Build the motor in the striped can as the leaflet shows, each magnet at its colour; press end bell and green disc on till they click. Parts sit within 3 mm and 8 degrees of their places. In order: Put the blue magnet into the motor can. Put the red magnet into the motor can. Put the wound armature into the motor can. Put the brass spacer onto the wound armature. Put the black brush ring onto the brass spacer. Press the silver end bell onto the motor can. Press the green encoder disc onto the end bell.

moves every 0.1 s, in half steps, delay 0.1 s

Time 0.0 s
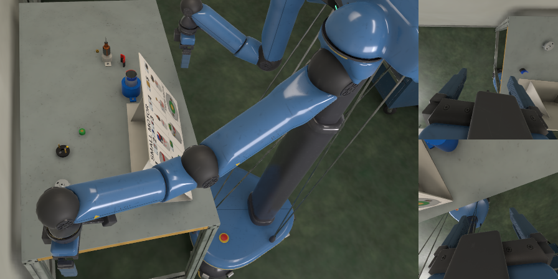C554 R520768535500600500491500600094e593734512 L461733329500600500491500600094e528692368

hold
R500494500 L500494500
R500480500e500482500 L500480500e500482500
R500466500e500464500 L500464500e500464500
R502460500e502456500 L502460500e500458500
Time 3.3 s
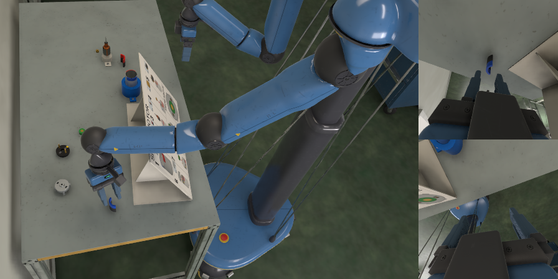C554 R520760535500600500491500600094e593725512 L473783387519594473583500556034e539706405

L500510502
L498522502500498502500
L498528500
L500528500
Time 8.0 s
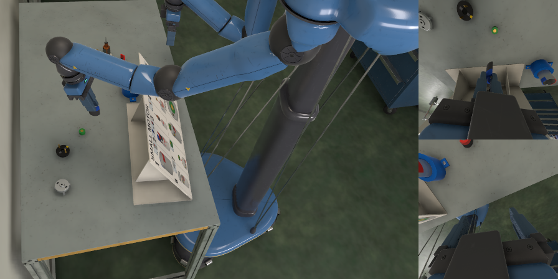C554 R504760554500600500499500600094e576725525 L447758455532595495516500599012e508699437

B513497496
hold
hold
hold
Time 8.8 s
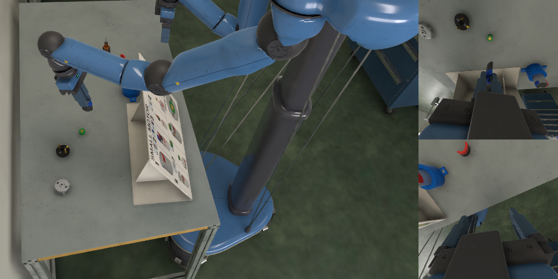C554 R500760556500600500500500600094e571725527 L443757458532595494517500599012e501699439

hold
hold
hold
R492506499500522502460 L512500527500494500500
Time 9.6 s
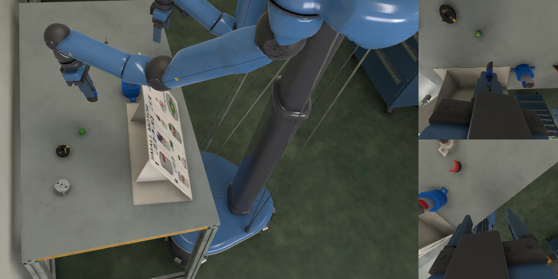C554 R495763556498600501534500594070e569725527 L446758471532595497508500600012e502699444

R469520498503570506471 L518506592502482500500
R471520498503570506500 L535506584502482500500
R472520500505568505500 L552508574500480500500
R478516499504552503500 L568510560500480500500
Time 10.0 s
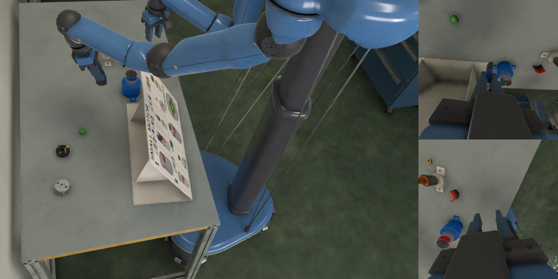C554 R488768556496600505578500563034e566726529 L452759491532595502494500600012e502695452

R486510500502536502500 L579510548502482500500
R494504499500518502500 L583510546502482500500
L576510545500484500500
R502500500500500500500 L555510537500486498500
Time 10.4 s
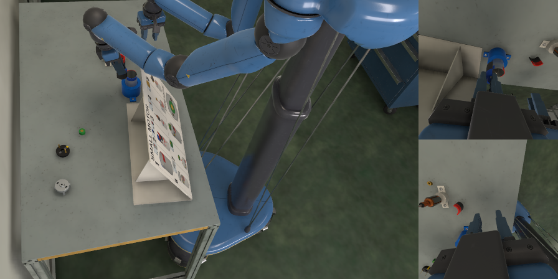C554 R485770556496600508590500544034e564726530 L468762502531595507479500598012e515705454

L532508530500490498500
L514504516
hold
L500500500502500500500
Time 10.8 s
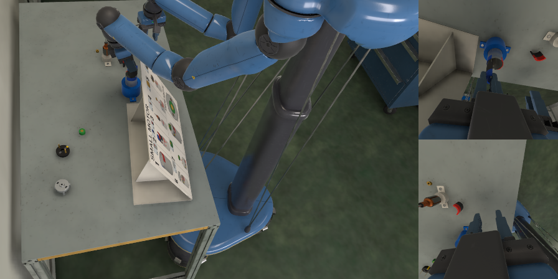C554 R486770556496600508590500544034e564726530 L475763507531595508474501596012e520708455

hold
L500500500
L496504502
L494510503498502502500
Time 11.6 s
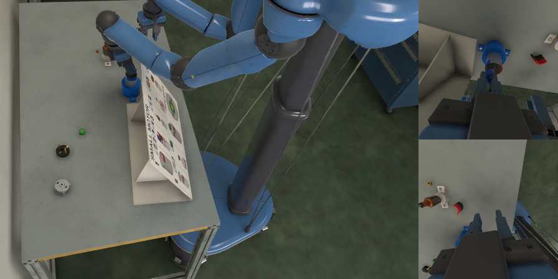C554 R486770556496600508590500544034e564726530 L474768508531595508474500597012e520708455

L502520498
L500512498
L500506500
hold
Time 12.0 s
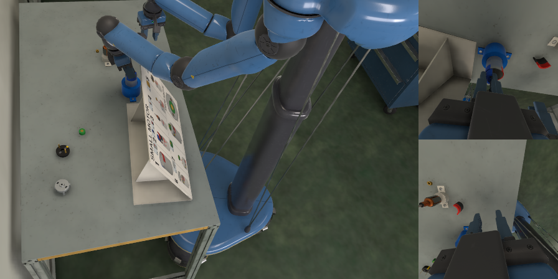C554 R486770556496600508590500544034e564726530 L474772507531595508474500597012e520708455

hold
L500498500
hold
hold
hold
L500498500
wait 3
L500502500
L500504500500500500512
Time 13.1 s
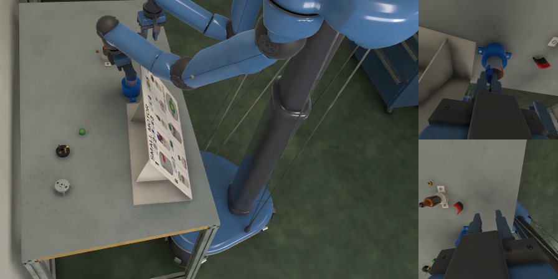C554 R486770556496600508590500544034e564726530 L474772507531595508474500597012e520708455

hold
hold
hold
hold
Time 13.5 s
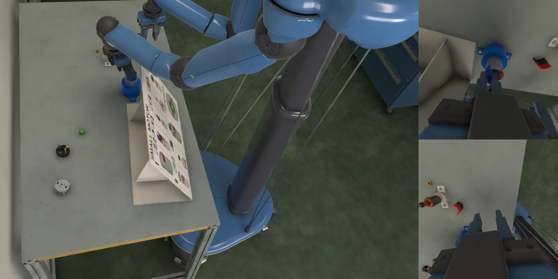C554 R486770556496600508590500544034e564726530 L474773507531595508474500597019e519707455

hold
hold
hold
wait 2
R498502498 L500494500
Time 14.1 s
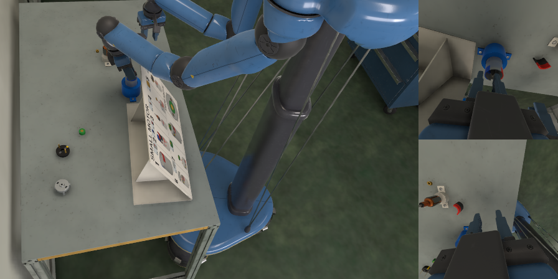C554 R486770556496600508590500544034e564726530 L474773507531595508474500597024e519707455

R479510491 L498468500500498502500
R457520481500498500500 L492438499499498504500
R444528475500496500500 L473420497497498506500
R436534472 L455412496497496508538
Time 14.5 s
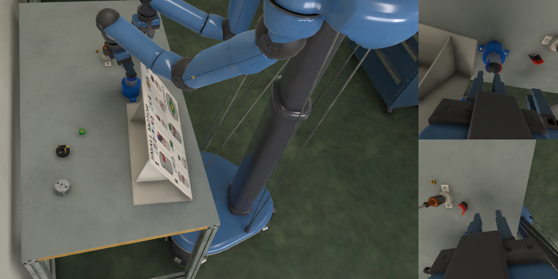C554 R479774553496600508589500545034e560726531 L473763507528596508473500596024e520708455

R430534471500498500500 L436422486497496510500
R432532471500496500500 L420438476497496510500
R449524476 L411462465497496508500
R468516486 L406484456497498508500
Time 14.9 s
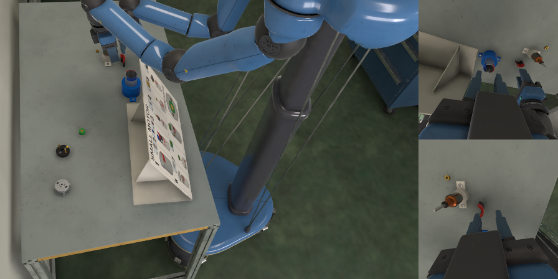C554 R465781547497600508588499547034e547724532 L457747504521598507470500595038e513703456

R485508494 L407502450497498510500
L412514445497496510500
R500498500 L423528437496496513500
L434538428496496513500
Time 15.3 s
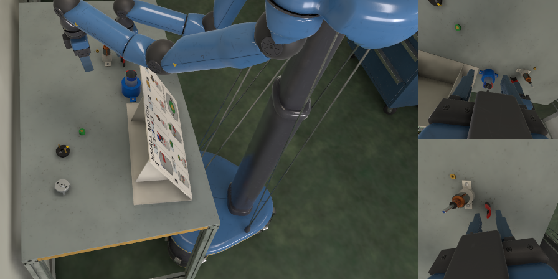C554 R462783545496600508588499547034e543724532 L437749492514599505468500595062e501694454

L451544418496496513500
L466548412496496513500
L484550409497496510500
L496550406497496510500
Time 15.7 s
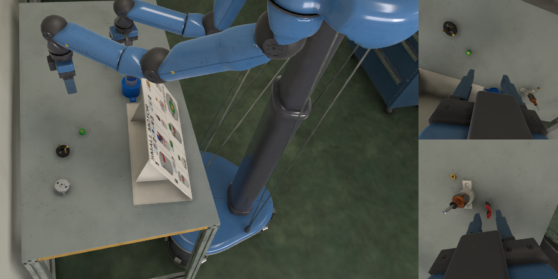C554 R461783545496600508588500547034e543724532 L427759473505600502465500594062e499695446

L504550407495496511500
L508552408495496511500
L506554410497496510500
L501558411495498511500
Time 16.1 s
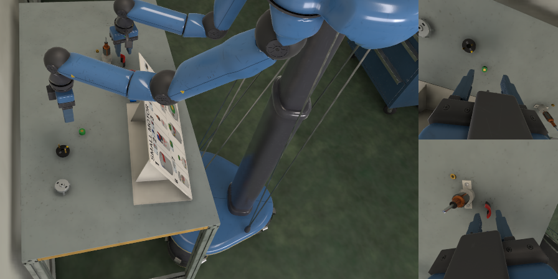C554 R462783545496600508588500547034e543724532 L428771452497600499462500593062e506704436

L491562416495498511500
L484564427495496511500
L488544453
L494520483
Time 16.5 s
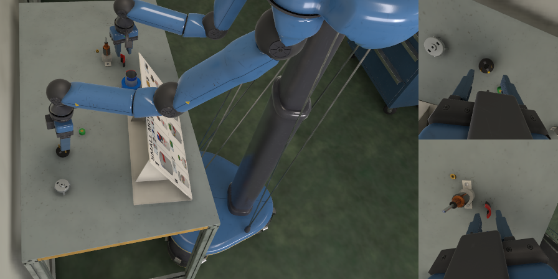C554 R462783545496600508588500547034e543724532 L426784435490599496460500592062e509708429

L498506498498500502500
hold
hold
hold
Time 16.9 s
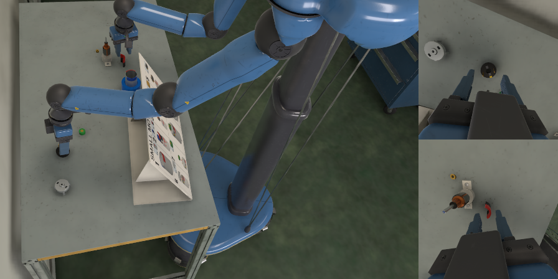C554 R462783545496600508588500547034e543724532 L425786434489599496460500592062e509707428

R500510498500506500500
R502522500500510500500
R502526500500508500500
R500524500
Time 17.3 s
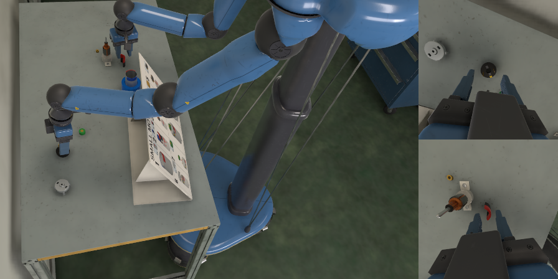C554 R462786545497600508590500543034e543724532 L425786434489599496460500592062e509707428

R500518500
R500512500
hold
hold
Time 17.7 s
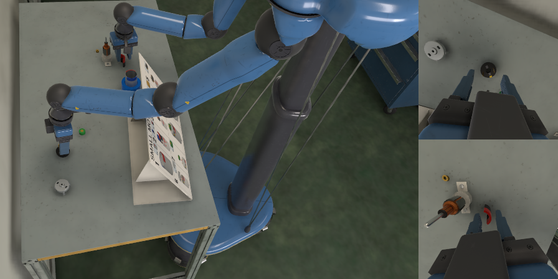C554 R462790545497600508591500542034e543723532 L426786434489599496460500592062e509707428

R500500500500500502466
hold
hold
hold
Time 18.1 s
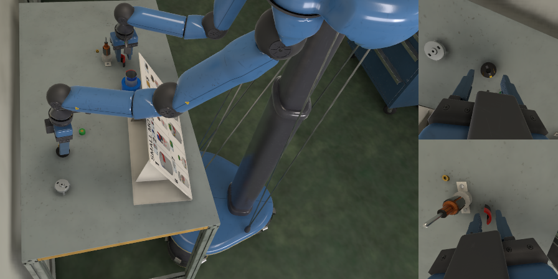C554 R462790545496600508591500542034e543724532 L426786434489599496460500592062e509707428

hold
hold
hold
hold
R502474500500486500500
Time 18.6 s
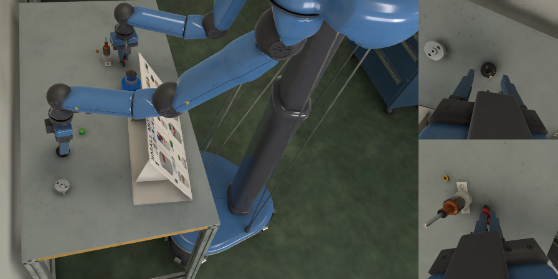C554 R462790545496600508591500542011e543724532 L425786434489599496460500592062e509707428

R502448498500472500500
R501428496500456498500
R503416492500442498500
R506412483500434500500
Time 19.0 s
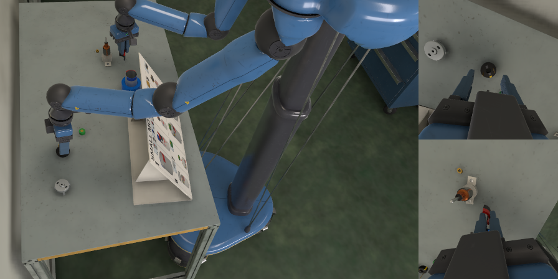C554 R462777545494600507576500565011e544724532 L426786434489599496460500592062e509707428

R509418473500434500500
R513434462500440498500
R518452451500446498500
R522476437500444500500
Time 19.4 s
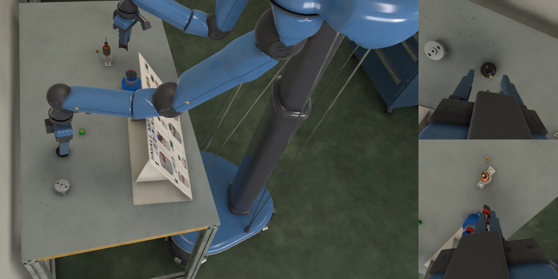C554 R464761538492600503538500592011e546724531 L426786434489599496460500592062e509707428

R524498424500440500500
R528514420500438500500
R528522424500438500500
R521518441498452500500
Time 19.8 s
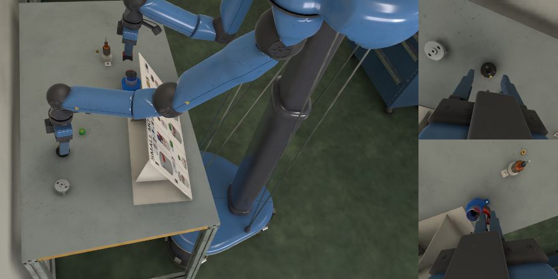C554 R470761521491600500492499600011e551725529 L426786434489599496460500592062e509707428

R513510460498468500500
R508504481
R501500496500496500500
R500498500
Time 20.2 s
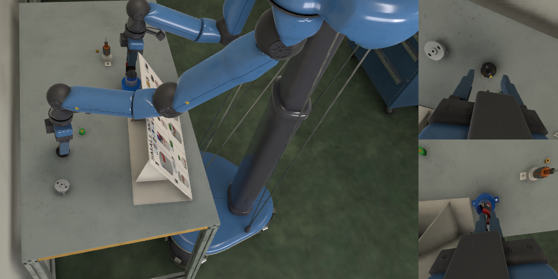C554 R472763514491600497472500596011e554725529 L426786434489599496460500592062e509707428

hold
R500500500500502500500
R502504500500510500500
R502508500500516500500
R502514502500516500500
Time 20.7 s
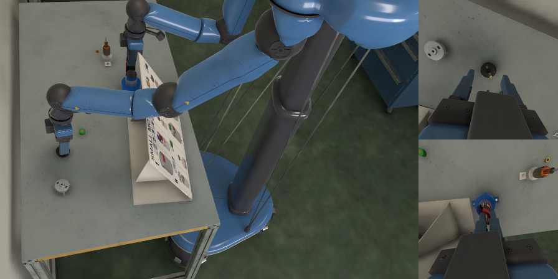C554 R472764514491600498475500597011e554725529 L426786434489599496460500592062e509707428

R502518502498514500500
R500520502
R500522502500502500500
R500522502
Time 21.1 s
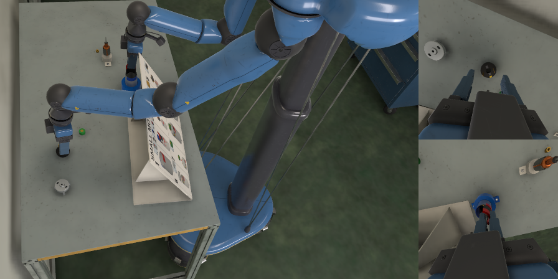C554 R473767514491600498484501599011e555725529 L426786434489599496460500592062e509707428

R500522500
R500516500
R500512500
hold
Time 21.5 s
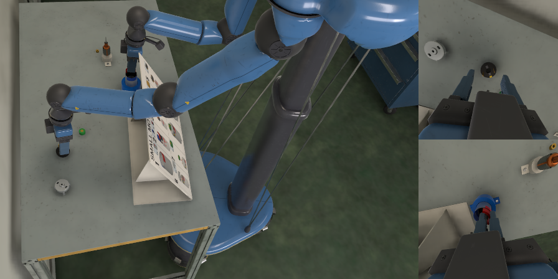C554 R473772514491600498484500599011e556725529 L426786434489599496460500592062e509707428

hold
hold
hold
R500500500500500500515
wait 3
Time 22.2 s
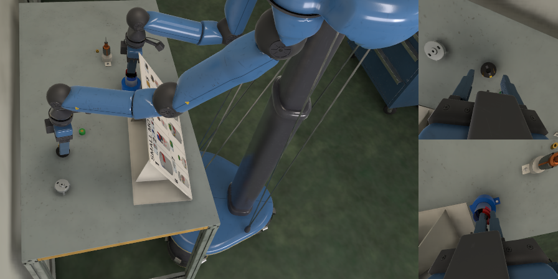C554 R473773514491600498484500599011e556725529 L426786434489599496460500592062e509707428

hold
hold
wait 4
R502496500
R500482502500500502500
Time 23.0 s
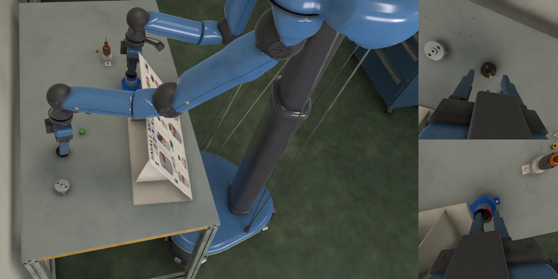C554 R472773514491600498484500599026e556725529 L426786434489599496460500592062e509707428

R497466504
R490464513499498504500
R479468525499496508500
R462476549499494510500
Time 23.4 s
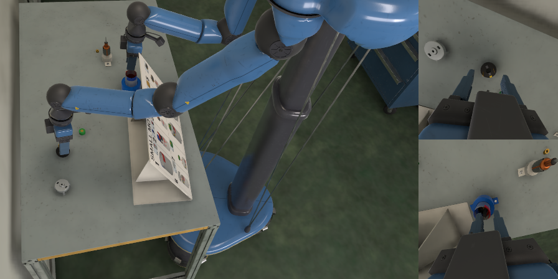C554 R471767516489599498484501599026e555725529 L426786434489599496460500592062e509707428

R445482572498494514500
R436490583496494517500
R434496585496492517500
R434502585498492516500
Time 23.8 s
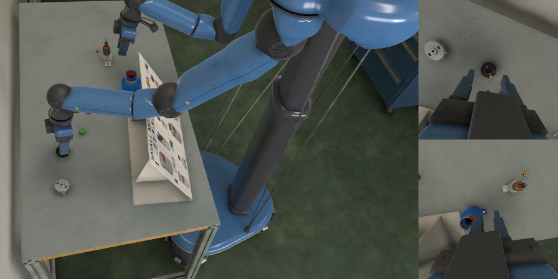C554 R460763530479598495479501598026e550725530 L426786434489599496460500592062e509707428

R438504581498494516500
R451502561498496512500
R469500540499498508500
R486500520501498504500
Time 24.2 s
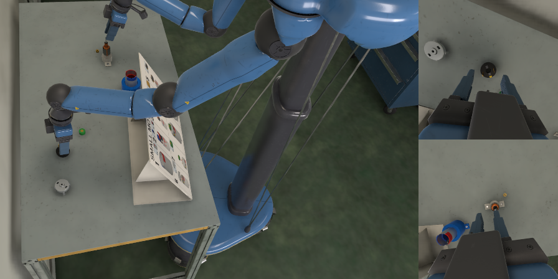C554 R447764547469595491474501597026e542723535 L425786434489599496460500592062e509707428

hold
R500500498
hold
R500502500
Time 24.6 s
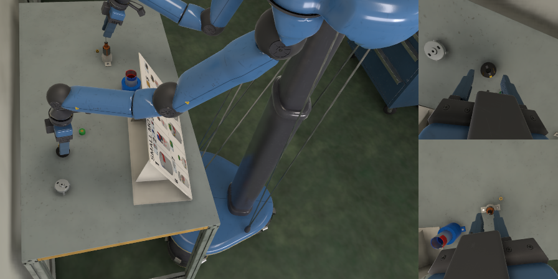C554 R445764549467594491473500596026e541723536 L426786434489599496460500592062e509707428

R500516502
R500530502
R500534500
R500532500
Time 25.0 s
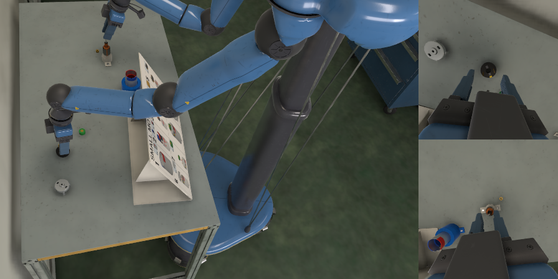C554 R445767549467594491473500596026e541723535 L426786434489599496460500592062e509707428

R500524500
R500516500
R502508500
hold
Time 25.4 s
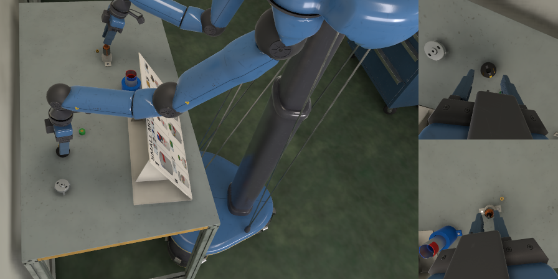C554 R445773549467594491473500596026e541723535 L426786434489599496460500592062e509707428

hold
R500500500500500502474
hold
hold
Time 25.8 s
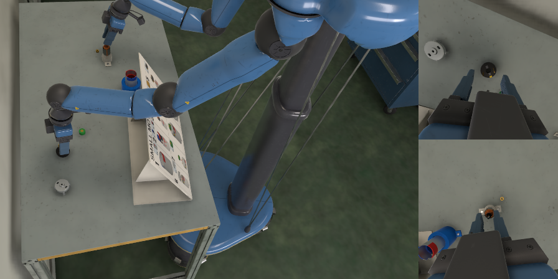C554 R445774549467594491473500596026e542723535 L426786434489599496460500592062e509707428

hold
hold
hold
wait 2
R500480500
